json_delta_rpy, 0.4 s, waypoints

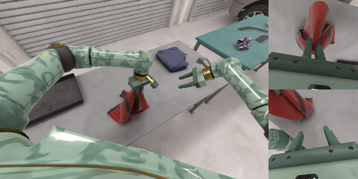R 541 -151 1056, 3 70 -72, 100 -4 0, 60. L 420 72 1044, -7 1 -100, -69 73 6, 10. Base. Head 14 54. Camera 95 18 1529, 57 14 -81, 25 -97 0

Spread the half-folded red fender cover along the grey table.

{"right": {"position": {"x": 0.0, "y": 0.9, "z": 0.4}}, "left": {"position": {"x": -1.4, "y": -2.4, "z": -2.0}, "rotation": {"roll": -0.2, "pitch": 0.0, "yaw": 0.0}, "grip": 0.05}, "base": {"forward": -0.1, "left": 0.5, "turn_left": 0.0}}
